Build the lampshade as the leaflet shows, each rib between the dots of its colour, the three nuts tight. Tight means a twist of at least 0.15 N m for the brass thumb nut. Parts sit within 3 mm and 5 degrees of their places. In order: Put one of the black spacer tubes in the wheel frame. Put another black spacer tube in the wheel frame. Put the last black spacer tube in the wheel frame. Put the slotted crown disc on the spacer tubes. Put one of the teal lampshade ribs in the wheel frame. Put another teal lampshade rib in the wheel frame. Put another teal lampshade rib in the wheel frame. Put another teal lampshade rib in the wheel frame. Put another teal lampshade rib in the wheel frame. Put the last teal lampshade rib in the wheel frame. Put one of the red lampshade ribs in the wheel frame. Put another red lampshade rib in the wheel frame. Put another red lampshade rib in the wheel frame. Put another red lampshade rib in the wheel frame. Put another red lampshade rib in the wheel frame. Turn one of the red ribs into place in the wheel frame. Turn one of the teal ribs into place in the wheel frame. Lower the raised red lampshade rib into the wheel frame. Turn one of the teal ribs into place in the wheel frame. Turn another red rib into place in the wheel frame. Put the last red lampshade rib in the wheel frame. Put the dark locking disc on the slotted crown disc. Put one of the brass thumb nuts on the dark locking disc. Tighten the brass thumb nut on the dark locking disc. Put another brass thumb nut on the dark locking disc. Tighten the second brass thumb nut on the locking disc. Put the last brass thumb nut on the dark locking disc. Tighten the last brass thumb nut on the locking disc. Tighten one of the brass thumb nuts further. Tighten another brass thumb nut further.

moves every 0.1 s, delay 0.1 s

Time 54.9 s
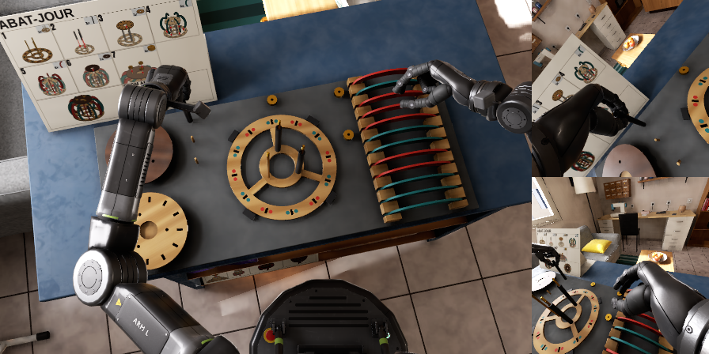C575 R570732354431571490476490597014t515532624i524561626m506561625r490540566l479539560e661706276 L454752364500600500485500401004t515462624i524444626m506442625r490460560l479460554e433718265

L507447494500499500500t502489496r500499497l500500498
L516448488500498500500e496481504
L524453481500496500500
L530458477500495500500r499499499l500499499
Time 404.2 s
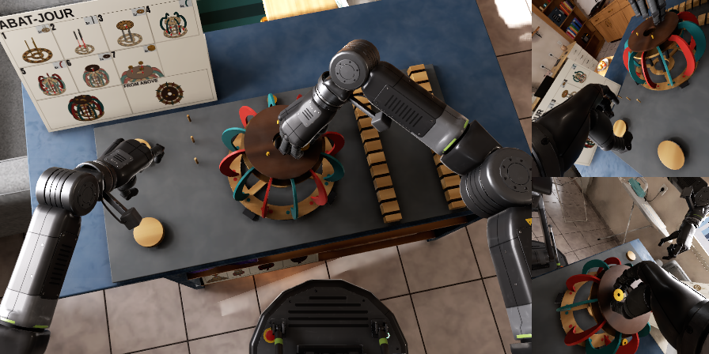C575 R519739331500600500418500442019t515527625i524561625m506562625r490541566l478539560e596696299 L442738315500600500445500416041t516491617i515414618m506457574r490459566l478461559e412690221

R502500500501544500500t500508498m500498499
R502499499501549501500t500505499r500500497l501500497
R501499499500546501500r500500497e534481498
R501499499500544501500t502505499i499496499m500497499l500501498
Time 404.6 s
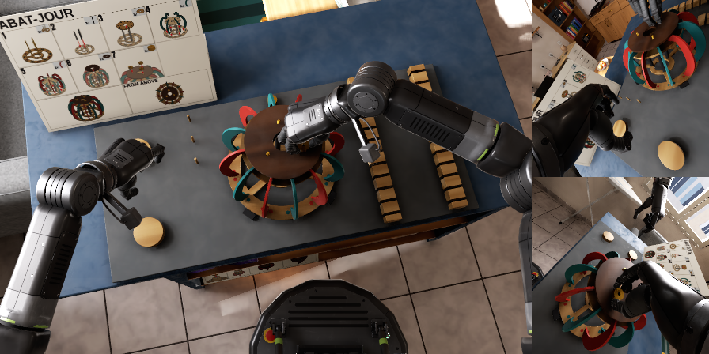C575 R519739331500600500400500502018t514530624i524562626m506563625r490540562l479539556e613691299 L442738315500600500445500416041t516491617i515414618m506457574r490459566l478461559e412690221

R501499499500541501500i499495499r500501498
R501499499500539501500t502506499m500496499r500501498l500501498
R501499499500540500500r499501498e495491500
R501499499500541500500i499495498r499501498l500501498e491512502
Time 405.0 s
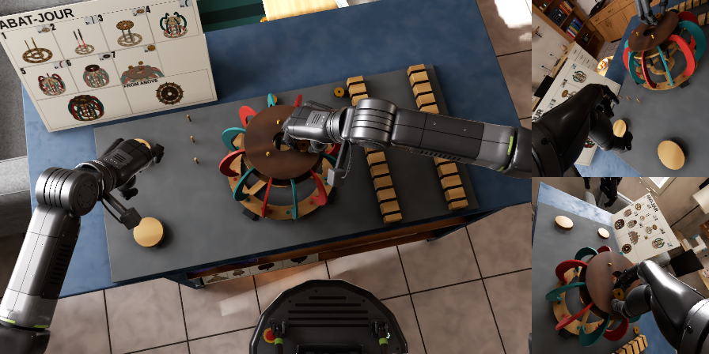C575 R519739331500600500417500556017t514530624i524562626m506563626r490541559l479541554e616681298 L442738315500600500445500416041t516491617i515414618m506457574r490459566l478461559e412691221

R501499499500544500500t503506499m500496498e484522503
R501499499500549500500r500501498
R501499499500553500500
R501498499501556499500
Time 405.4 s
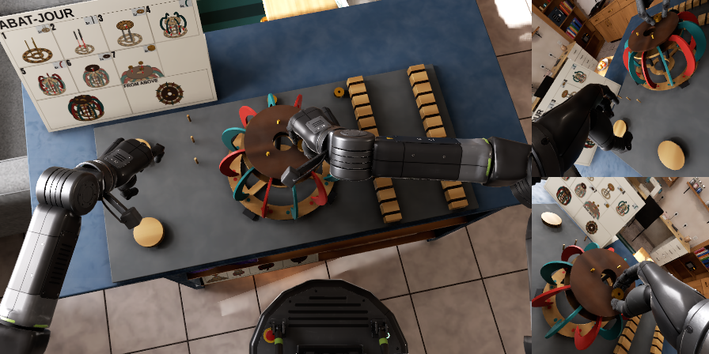C575 R519739331499600500472500596017t515530624i524562625m506562625r490542557l478541552e607687299 L442738315500600500445500416041t516491617i515414618m506457574r490459566l478461559e412690221

R501498499500556499500
R501499499500556499500e445500493
R501499499500556499500
R501498498500556499500e443503486
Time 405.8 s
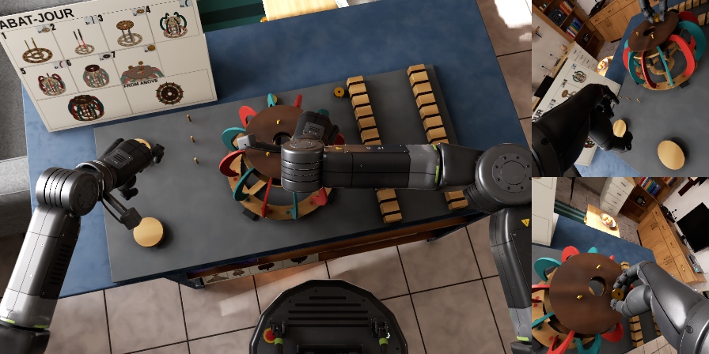C575 R519739331499600500550500587017t515529625i524562625m506562625r490542557l478541552e586687297 L442738315500600500445500416041t516491617i515414618m506457574r490459566l478461559e412690221

R501498498500551499500e450501483
R501498498500531499500
R501498498500512500500t501505499i499497499m500498499e484494494
R501499498500503500500t500501500i500499500m500499500
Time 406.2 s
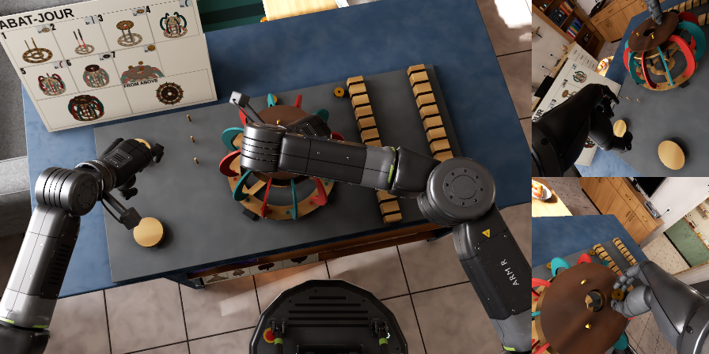C575 R519739331500600501584500554018t515529625i524562625m506562625r490542557l478541552e574687293 L442738315500600500445500416041t516491617i515414618m506457574r490459566l478461559e412690221

R501499499500496500500t500499500i500501500m500501500
R501499499500476500500t500499500i500501500m500501500
R501499499500456500500t500498500i500502500m500502500
R502499499499446500500t500497500i500503500m500502500
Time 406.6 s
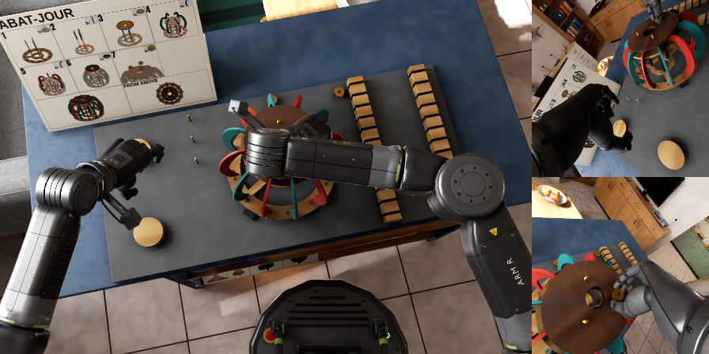C575 R519739331500600501563500577021t515528625i524563625m506564625r490542557l478541552e581685296 L442738315500600500445500416041t516491617i515414618m506457574r490459566l478461559e412690221

R502499499500445500500t500495500i500505500m500504500r500499502l500499501e549500511
R501499499500445500500t500497500m500504500r500499504l500498503
R500499499500444500500t500499500l500499502
R501499499500444500500r500500504l500500502
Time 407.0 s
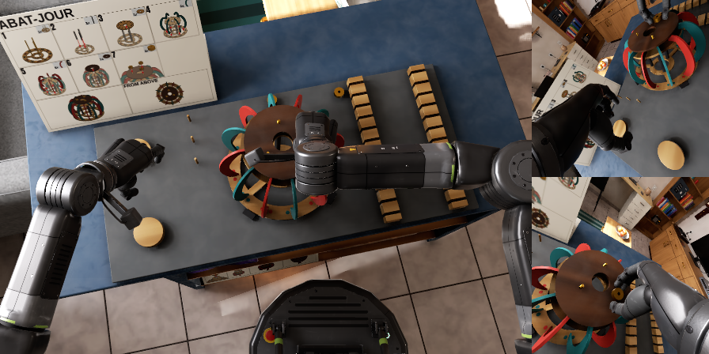C575 R519739331500600500488500599029t515524625i524568625m506568625r490541561l478540555e602685299 L442738315500600500445500416041t516491617i515414618m506457574r490459566l478461559e412690221

R502499499500446500500t500501500r500501503l500500502
R501499500500450501500r500500502e532506498
R501499500500454501500r500500502l500500502
R501499501500456501500
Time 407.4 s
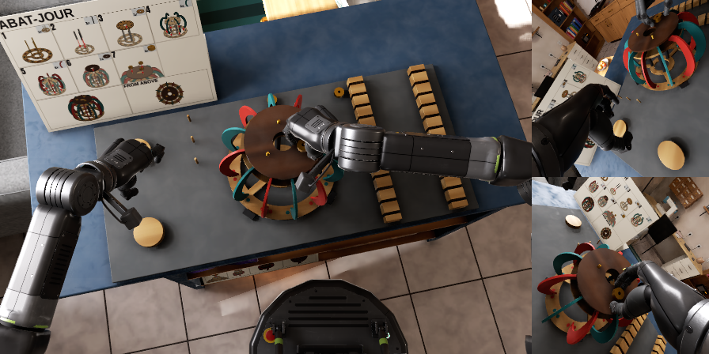C575 R519739331501600501424500565029t515525625i524568625m506568625r490541564l478540557e616688299 L442738315500600500445500416041t516491617i515414618m506457574r490459566l478461559e412690221

R501499500499458501500l501500502
R501499500499459500500r500499501
R501499500500458500500
R501499500500456500500r500499501l500499501
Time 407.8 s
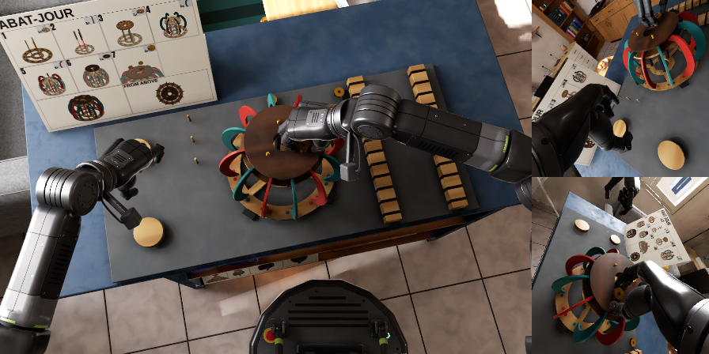C575 R520739331501600501401501511029t515525625i524568625m506568625r490541565l479540559e614695299 L442738315500600500445500416041t516491617i515414618m506457574r490459566l478461559e412690221

R501500500500453500500t500507500i500495500m500495500
R500500499500449500500e450501500
R500499498500456501500t500506500i500495500m500495500e452490499
R500499498500475501500t499501500i500494500m500495500
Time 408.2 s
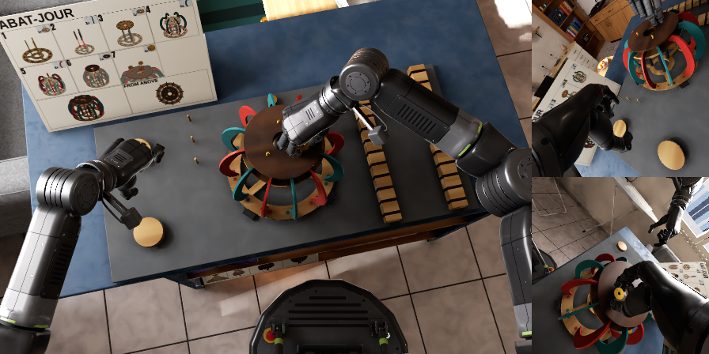C575 R519739331499600500415499447020t516529625i524564626m506564625r490540566l478539559e598696299 L442738315500600500445500416041t516491617i515414618m506457574r490459566l478461559e412690221

Rm500497500
R502499499501499499500t499502499i500494500m500501500
Rt499509498i499499499m500498499
Rt500512497i499497498m500495498r500500497l501501498
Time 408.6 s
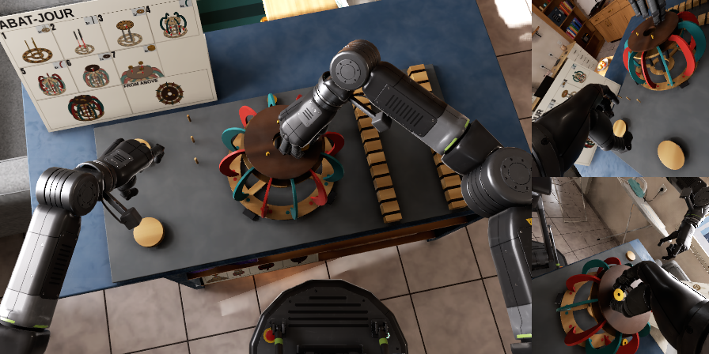C575 R519739331500600500420500441018t516529625i524560626m506563626r490540566l478539559e595695299 L442738315500600500445500416041t516491617i515414618m506457574r490459566l478461559e412690221

Rt500510498i499498499
R501499500500502500500i499497499r500500497l501500497
R501499500500520500500r500500497l500500498e523495502
R501499500501541500500r500500497l500500498
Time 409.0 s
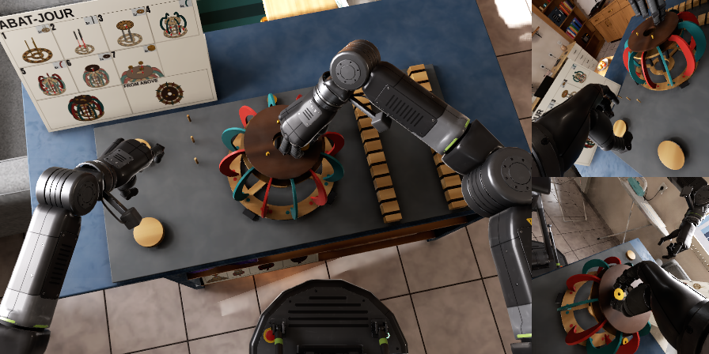C575 R519739331500600500414500449017t516530625i524561626m507562626r490540562l479539556e599694299 L442738315500600500445500416041t516491617i515414618m506457574r490459566l478461559e412690221

R502499499501549501500t500510497i499496499r500500497l500500498
R502499499500547501500l500501498e535481499
R501499500500544501500t501509498r500501498l500501498
R501499500500541501500t502508498l500501498
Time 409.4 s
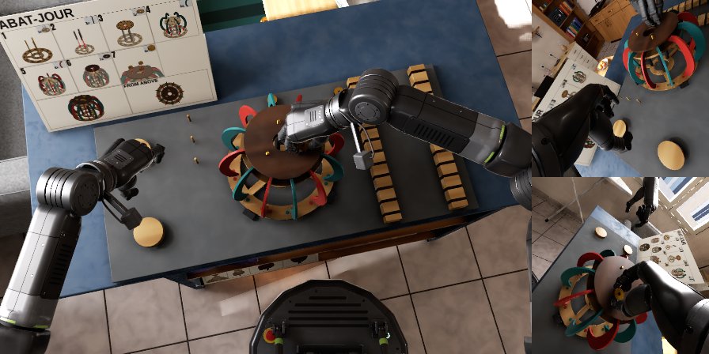C575 R519739331501600500401501514017t515530625i524562626m507563626r490540559l479540554e615687299 L442738315500600500445500416041t516491617i515414618m506457574r490459566l478461559e412690221

R502499500500539501500
R502499499500538501500m499494498r499501499e498482499 Le500500501
R502499499500540500500e493502501
R501499499500543500500e487519503
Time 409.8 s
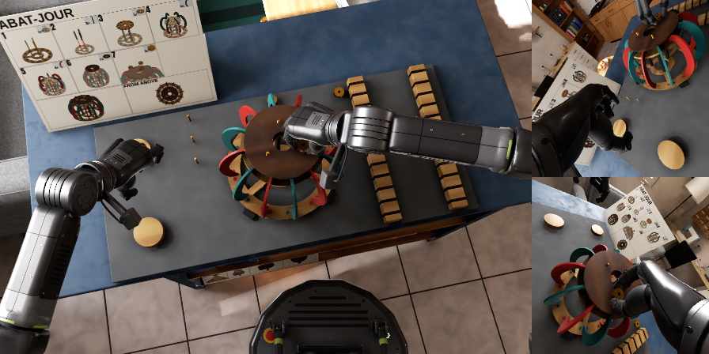C575 R519739331500600500423500564017t516531625i524562626m506563626r490542558l478541552e615681298 L442738315500600500445500416041t516491617i515414618m506457574r490459566l478461559e412690221

R501499500500548500500e475519504
R501499500500552500500
R501499499500555500500
R501499499500556500500
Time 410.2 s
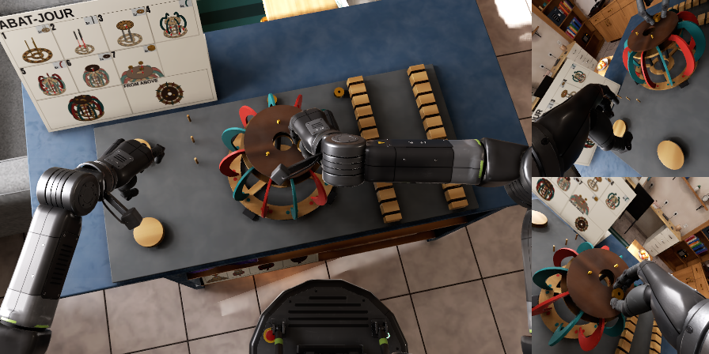C575 R519739331500600500486500599017t516530625i524562626m506562626r490542558l478541552e603685299 L442738315500600500445500416041t516491617i515414618m506457574r490459566l478461559e412691221

R501499499500556500500
R501499499500556500500
R501499499500556500500
R502499499500554500500e446500484
